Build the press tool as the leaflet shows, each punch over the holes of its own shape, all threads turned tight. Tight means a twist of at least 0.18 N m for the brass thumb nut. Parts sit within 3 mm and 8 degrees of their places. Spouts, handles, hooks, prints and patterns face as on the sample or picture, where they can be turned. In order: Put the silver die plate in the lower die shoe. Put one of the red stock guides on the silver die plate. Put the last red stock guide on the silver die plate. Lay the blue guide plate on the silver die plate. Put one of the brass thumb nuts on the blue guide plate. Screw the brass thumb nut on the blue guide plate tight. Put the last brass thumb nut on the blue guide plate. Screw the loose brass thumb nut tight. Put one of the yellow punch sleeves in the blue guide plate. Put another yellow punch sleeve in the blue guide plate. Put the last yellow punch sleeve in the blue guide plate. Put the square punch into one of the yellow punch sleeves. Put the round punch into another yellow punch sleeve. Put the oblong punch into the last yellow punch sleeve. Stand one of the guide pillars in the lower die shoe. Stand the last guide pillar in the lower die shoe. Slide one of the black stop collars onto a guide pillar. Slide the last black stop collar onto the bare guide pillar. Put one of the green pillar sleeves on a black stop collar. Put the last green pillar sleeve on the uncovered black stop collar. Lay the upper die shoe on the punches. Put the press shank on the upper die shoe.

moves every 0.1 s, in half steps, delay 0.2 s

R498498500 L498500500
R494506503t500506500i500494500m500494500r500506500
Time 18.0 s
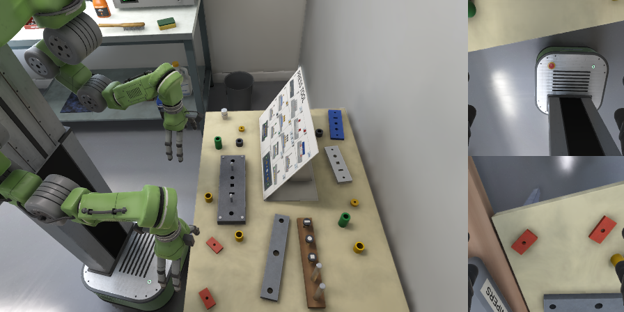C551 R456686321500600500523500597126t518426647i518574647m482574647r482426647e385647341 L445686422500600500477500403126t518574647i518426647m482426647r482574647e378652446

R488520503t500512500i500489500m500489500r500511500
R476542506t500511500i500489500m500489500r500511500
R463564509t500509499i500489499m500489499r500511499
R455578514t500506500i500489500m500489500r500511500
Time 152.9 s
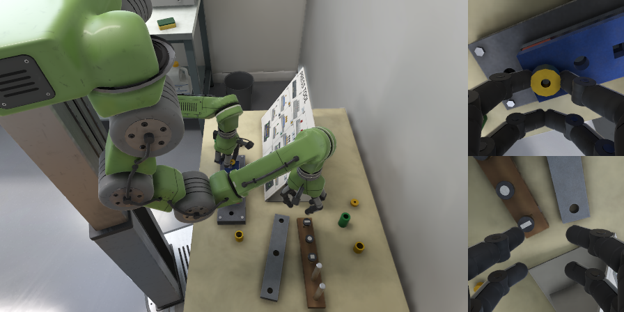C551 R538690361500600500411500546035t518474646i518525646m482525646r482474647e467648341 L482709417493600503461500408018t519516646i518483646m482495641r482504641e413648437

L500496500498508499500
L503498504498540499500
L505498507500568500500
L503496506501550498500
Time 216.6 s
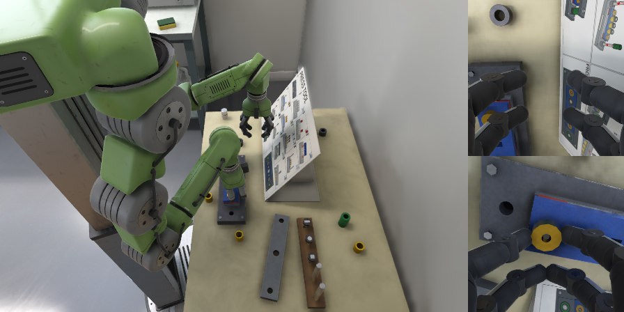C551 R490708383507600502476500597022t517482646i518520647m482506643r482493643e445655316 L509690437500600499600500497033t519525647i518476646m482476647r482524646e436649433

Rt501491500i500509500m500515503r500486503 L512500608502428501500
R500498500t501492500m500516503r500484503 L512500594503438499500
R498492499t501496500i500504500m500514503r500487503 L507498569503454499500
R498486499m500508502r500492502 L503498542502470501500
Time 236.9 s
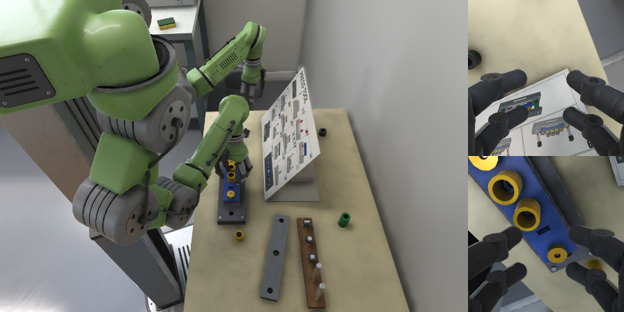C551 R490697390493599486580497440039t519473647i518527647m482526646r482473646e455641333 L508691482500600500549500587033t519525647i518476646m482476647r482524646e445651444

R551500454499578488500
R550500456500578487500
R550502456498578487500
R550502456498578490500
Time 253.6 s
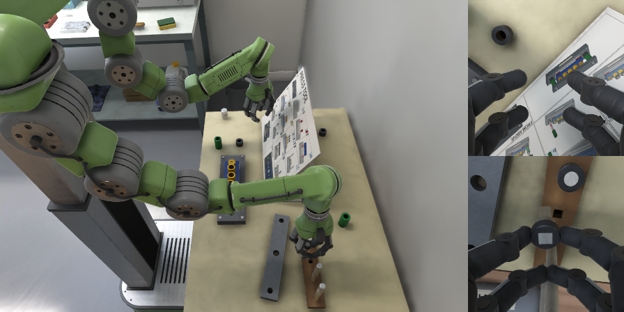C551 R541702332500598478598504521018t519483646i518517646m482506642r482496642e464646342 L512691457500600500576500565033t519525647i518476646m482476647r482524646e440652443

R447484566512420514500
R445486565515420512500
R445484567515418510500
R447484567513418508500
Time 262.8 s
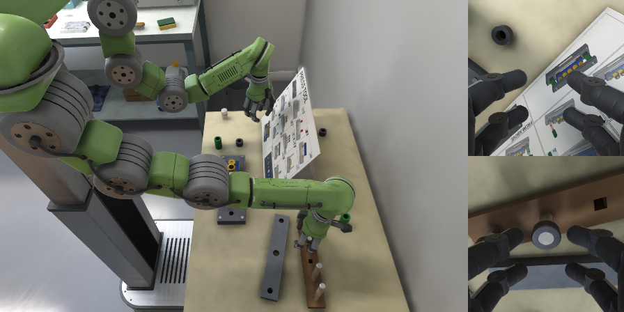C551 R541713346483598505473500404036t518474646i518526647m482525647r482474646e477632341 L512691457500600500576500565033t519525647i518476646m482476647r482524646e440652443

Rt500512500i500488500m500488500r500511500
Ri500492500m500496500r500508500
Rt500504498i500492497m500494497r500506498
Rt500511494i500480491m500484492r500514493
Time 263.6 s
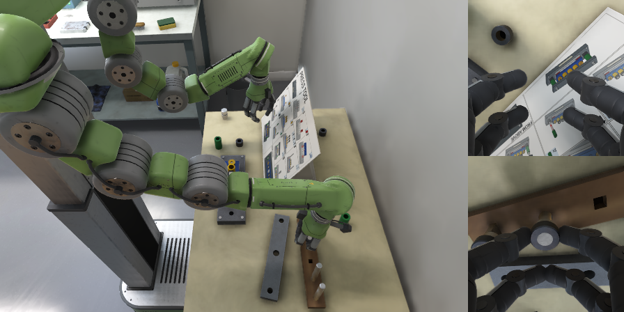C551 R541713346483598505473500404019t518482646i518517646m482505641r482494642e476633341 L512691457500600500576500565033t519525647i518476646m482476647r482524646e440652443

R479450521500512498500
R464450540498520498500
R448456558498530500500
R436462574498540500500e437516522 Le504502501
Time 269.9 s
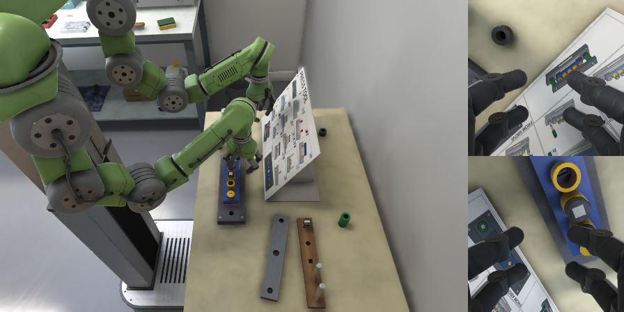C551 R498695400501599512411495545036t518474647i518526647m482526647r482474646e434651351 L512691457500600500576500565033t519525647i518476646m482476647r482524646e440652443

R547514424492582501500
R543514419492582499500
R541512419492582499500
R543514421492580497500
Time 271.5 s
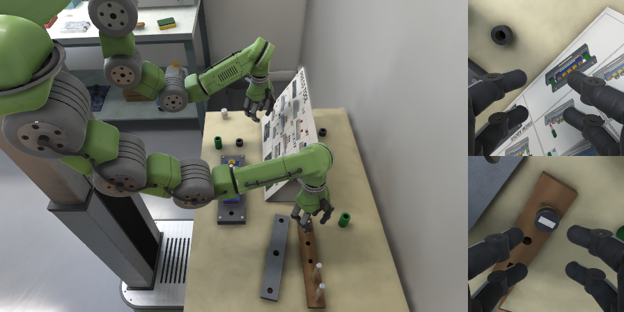C551 R547706355508599485587501549036t518474647i518526647m482526647r482474646e466645349 L512691457500600500576500565033t519525647i518476646m482476647r482524646e440651443

hold
R500506500
R500514500
R498522498
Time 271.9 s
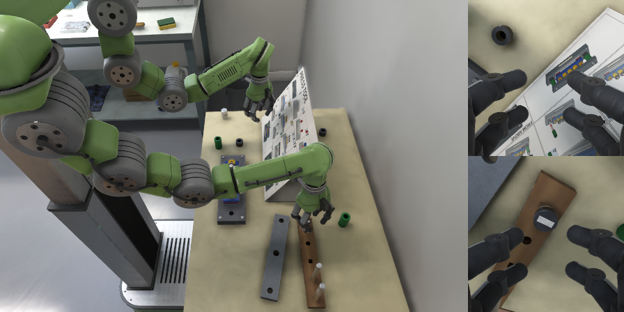C551 R548706355508598485587500549036t518474647i518526647m482526647r482474646e466645349 L512691457500600500576500565033t519525647i518476646m482476647r482524646e440651443

R496528497
R498524500
R498516500
R498506500
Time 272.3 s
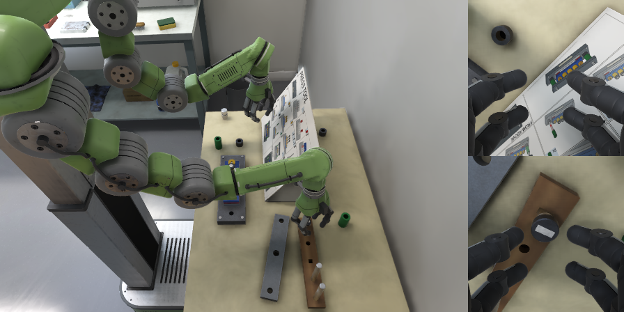C551 R548712355508598485587501549036t518474647i518526647m482526647r482474646e467645349 L512691457500600500576500565033t519525647i518476646m482476647r482524646e440651443

hold
hold
R496500497t500504500i500497500m500497500r500502500
R496502497t500509500i500491500m500492500r500508500
Rt500513500i500487500m500488500r500511500
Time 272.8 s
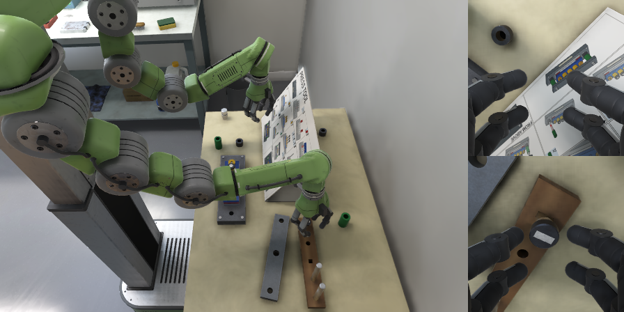C551 R548713355508598485587500549035t518475647i518526647m482525647r482475646e467645349 L512691457500600500576500565033t519525647i518476646m482476647r482524646e440651443

Rt500511500i500488500m500488500r500511500
Rt500501499i500499499m500495500r500505500
R496498499m500495500r500505500
R496492499t500508497i500489496m500495498r500505498
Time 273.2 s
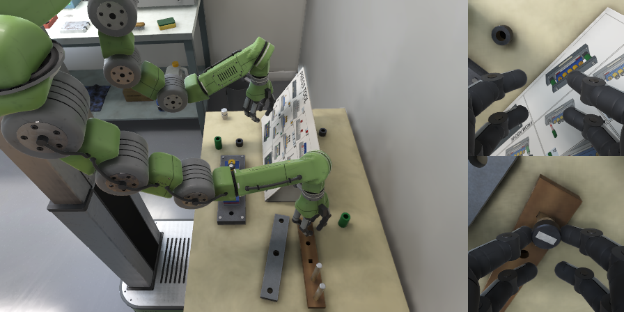C551 R548714355508598485587500549021t518483648i518519648m482514647r482485646e467646349 L512691457500600500576500565033t519525647i518476646m482476647r482524646e440651443

R498480498t500517494i500478492m500484492r500515493
R500460498t500523490i500468486m500476486r500523487
R498442502t500524489i500466484m500477487r500522488
R485430506m500481490r500519490
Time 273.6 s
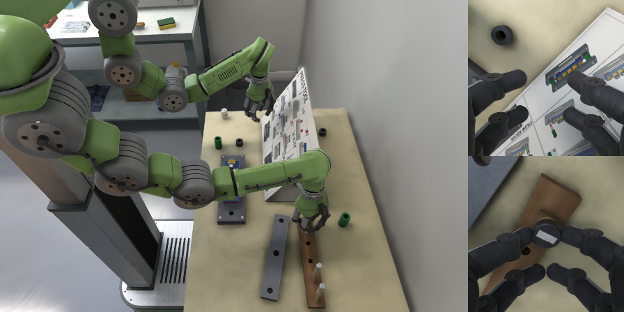C551 R547711354508598485587500549019t518484647i518519647m482505643r482493643e466646349 L512691457500600500576500565033t519525647i518476646m482476647r482524646e440651443

R470428512
R448438525500500500500
R426456539
R407474548
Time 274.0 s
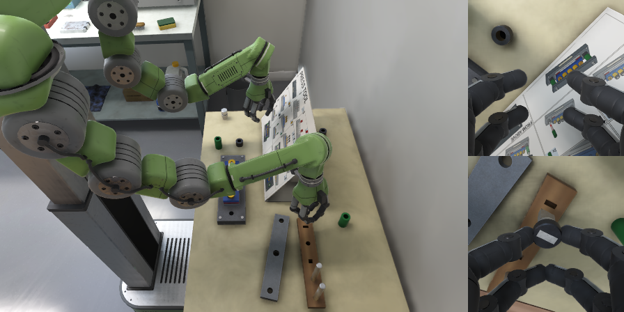C551 R543697357509598485587499549018t518484647i518519647m482504643r482494643e464645349 L512691457500600500576500565033t519525647i518476646m482476647r482524646e440651443

R394486556
R387494560
R387496558
R389494558
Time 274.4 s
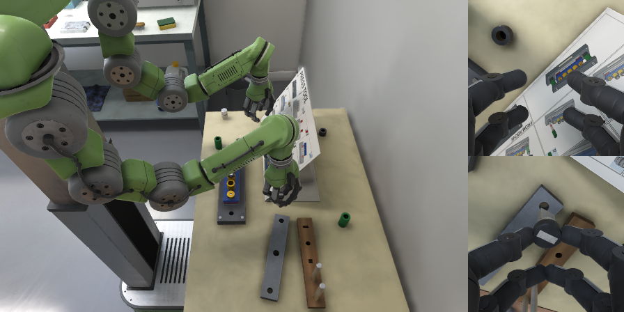C551 R523692368510598485587499549018t518484647i518519647m482504643r482494643e449650351 L512691457500600500576500565033t519525647i518476646m482476647r482524646e440651443

R391494558
R400496551e447494489 Le502502500
R414496543
R437498530
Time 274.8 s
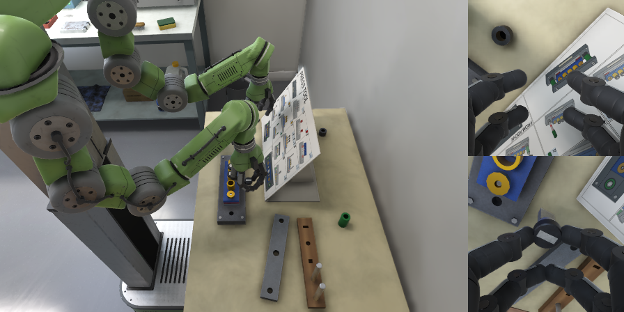C551 R500690380510598485587499549018t518484647i518519647m482504643r482494643e434653350 L512691457500600500576500565033t519525647i518476646m482476647r482524646e440651443

R459500519
R481500510
hold
hold
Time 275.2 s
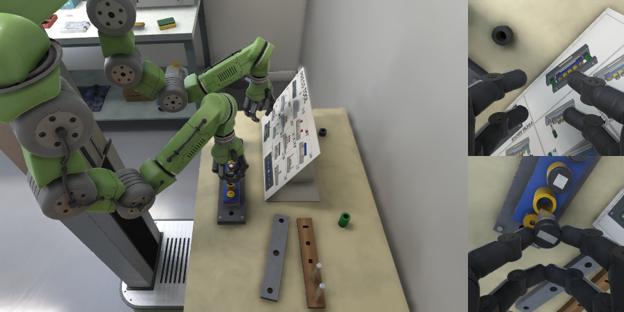C551 R488690386509598485587500549018t518484647i518519647m482504643r482494643e427652347 L512691457500600500576500565033t519525647i518476646m482476647r482524646e440652443

hold
R496502497502498500500
R496506497504498501500
R496508497504496501500
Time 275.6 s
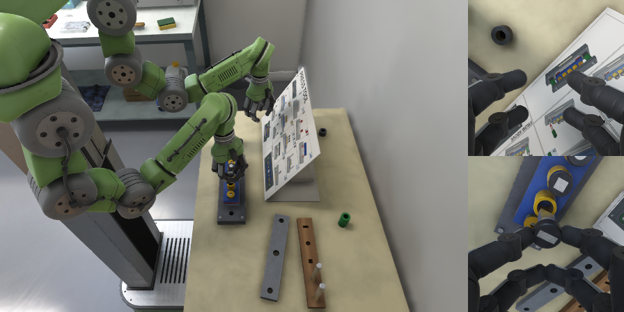C551 R488690386509598485587500549018t518484647i518519647m482504643r482494643e427652348 L512691457500600500576500565033t519525647i518476646m482476647r482524646e440652443

R496512499504496501500e493504493
R498514500e495502495
R498512498e496502497
R498508498
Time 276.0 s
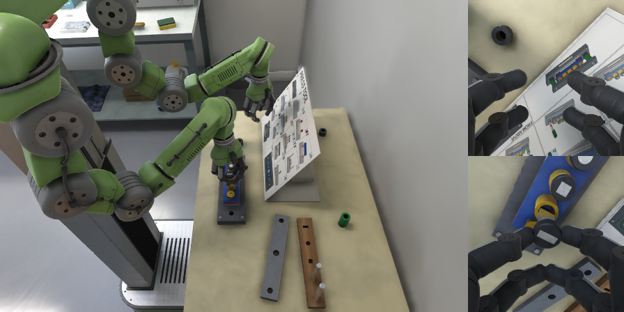C551 R488693386509599488586499552018t518484647i518519647m482504643r482494643e426653346 L512691457500600500576500565033t519525647i518476646m482476647r482524646e440652443

hold
R498500500
hold
hold
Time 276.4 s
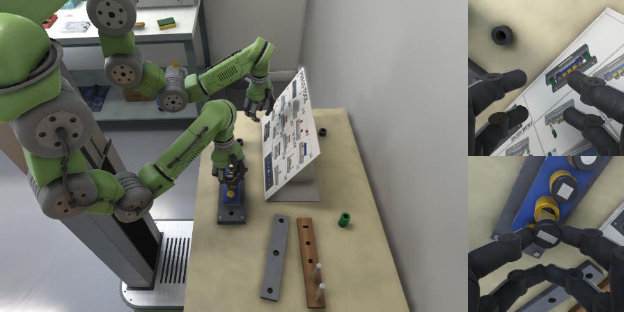C551 R488695386509599488586499551018t518484647i518519647m482504643r482494643e426654346 L512691457500600500576500565033t519525647i518476646m482476647r482524646e440652443

hold
R498506500
R498514500
R498522498
R498526498
R498522498
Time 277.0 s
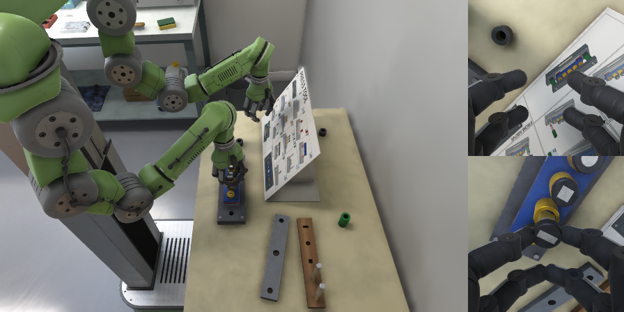C551 R488696386508599488586499552018t518484647i518519647m482504643r482494643e425654346 L512691457500600500576500565033t519525647i518476646m482476647r482524646e440652443

R498516500
R498512498
R498506500
R498502498
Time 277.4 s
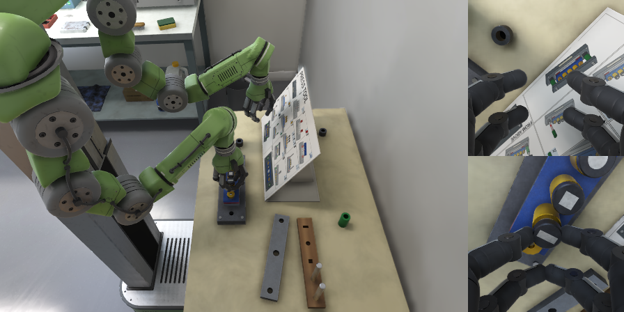C551 R488702386509599488586499552018t518484647i518519647m482504643r482494643e425656345 L512691457500600500576500565033t519525647i518476646m482476647r482524646e440652443

hold
hold
hold
Rt500512495i500482493m500490495r500510495
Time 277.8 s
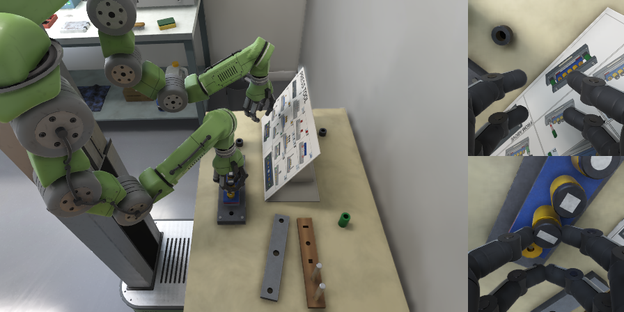C551 R488702386509599488586499552018t518484647i518519647m482504643r482494643e425656345 L512691457500600500576500565033t519525647i518476646m482476647r482524646e440652443

R498496500t500501500i500499500m500499500r500501500
Rt500499500i500501500m500501500r500499500
Rt500498500i500501500m500501500r500499500
Rt500498499i500501499m500502499r500498499
Rt500498500i500502500m500502500r500498500
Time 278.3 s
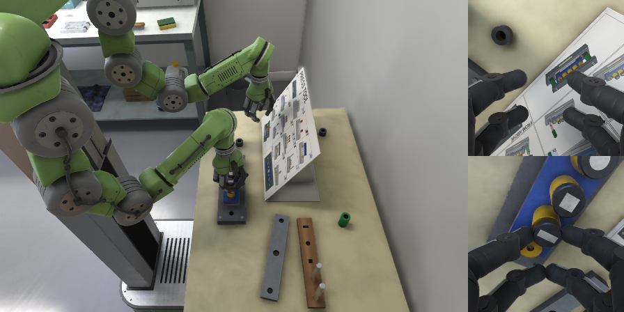C551 R488702386509599488586499552023t518482647i518521648m482506644r482492644e425656345 L512691457500600500576500565033t519525647i518476646m482476647r482524646e440652443

Rt500493499i500507499m500513501r500489501
Rt500495500i500505500m500514503r500488503
R498494498i500502500m500513503r500488503
R503486492500496500500i500499500m500508502
R515480480500486502500i500498499r500496501
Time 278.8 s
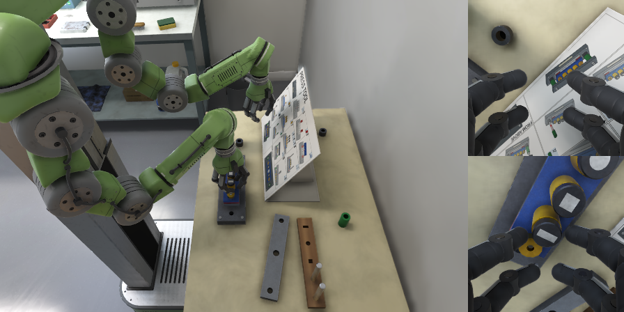C551 R488702386509599488586499552033t518476646i518526647m482515644r482484644e425656345 L512691457500600500576500565033t519525647i518476646m482476647r482524646e440652443

R529474466499476504500
R548472446499462506500r500498500
R562472428499452508500m500501500
R571476419499446508500
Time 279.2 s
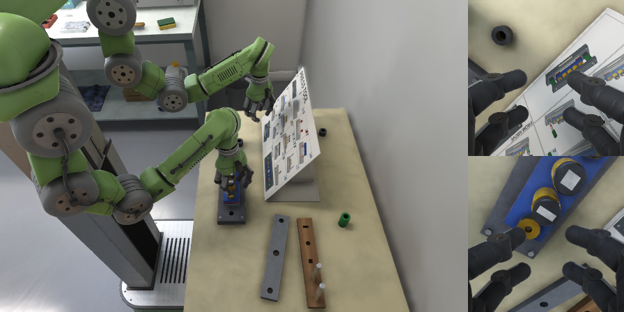C551 R491698382508599489580500560032t518476647i518524647m482523646r482477646e426655345 L512691457500600500576500565033t519525647i518476646m482476647r482524646e440652443

R578478416501440508500
R578476412501438506500
R578476412501438506500
R578476414499438506500
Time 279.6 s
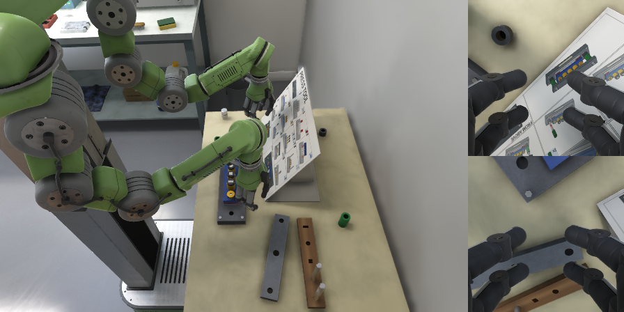C551 R509692363505600493545504589032t518476647i518524646m482524646r482476646e436650345 L512691457500600500576500565033t519525647i518476646m482476647r482524646e440652443

R578476414499440504500
R578476414501440504500
R578478414501438504500
R576480413502438502500
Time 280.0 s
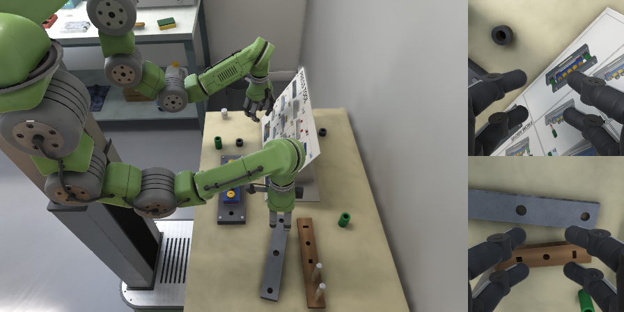C551 R524688347503600496507504600032t518476647i518524646m482524646r482476646e448644342 L512691457500600500576500565033t519525647i518476646m482476647r482524646e440652443

R571486419502442502500
R562504432502450502500
R549528448502462500500
R531560468500476498500
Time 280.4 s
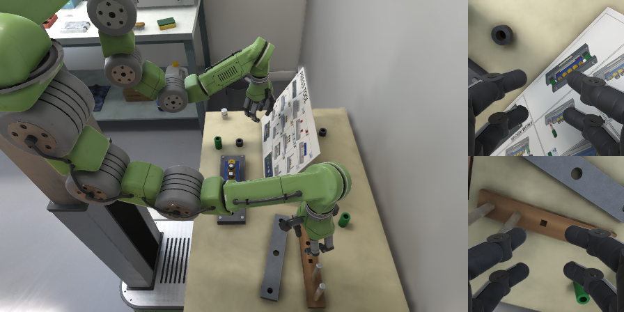C551 R543685326500600499458501591032t518476647i518524646m482524646r482476646e468633334 L512691457500600500576500565033t519525647i518476646m482476647r482524646e440652443

R514584484500486498500
R503592496
R500584502
R497562504
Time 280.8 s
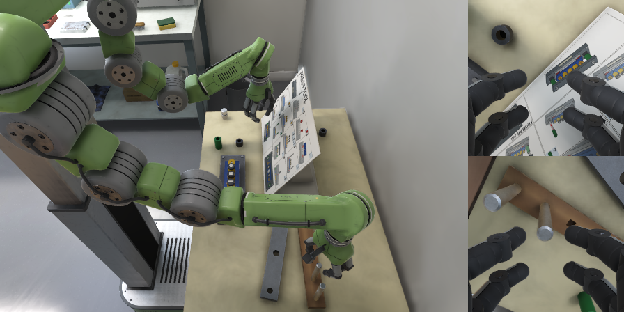C551 R549696320499600500444499583032t518476647i518524646m482524646r482476646e472634331 L512691457500600500576500565033t519525647i518476646m482476647r482524646e440652443

R497538504
R497520504
hold
hold
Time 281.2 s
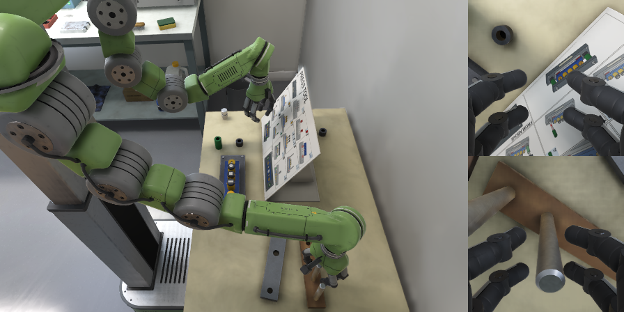C551 R549710320500600500443499582032t518476647i518524646m482524646r482476646e473636331 L512691457500600500576500565033t519525647i518476646m482476647r482524646e440652443

hold
hold
R498504500
R498512500
